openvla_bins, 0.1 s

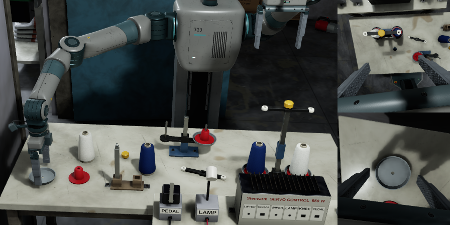R -465 213 1856, -4 86 51, 1 -51 86, 125. L 359 -226 1667, -4 86 51, -100 1 -9, 128. Base. Camera 1169, 4 -86 -50

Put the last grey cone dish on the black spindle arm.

127 130 129 128 128 128 248 128 128 128 128 128 128 255 128 128 128
